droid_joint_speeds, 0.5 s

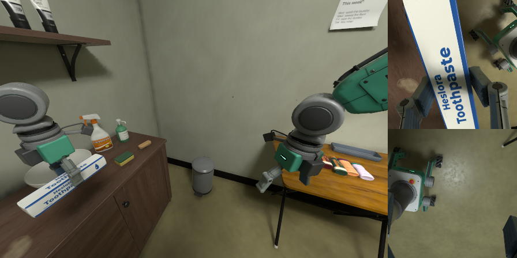R joints 168 21 9 137 -37 -40 35, 329 -303 253, 0 0 -100, -1 -100 0, 116. L joints 123 51 66 115 -71 -84 29, 442 278 273, 1 0 -100, -50 -87 0, 42. Torso joints 333. Base. Head -10 28. Camera 132 -19 565, 87 -15 -47, -17 -99 0

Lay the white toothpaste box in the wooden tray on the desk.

[0.00, 0.01, -0.02, 0.00, -0.01, 0.00, -0.01, 0.00, 0.00, -0.02, 0.00, 0.00, 0.00, 0.00, 0.01, 0.68, 0.000, -0.008, -0.015, -0.087, 0.00, 0.00]
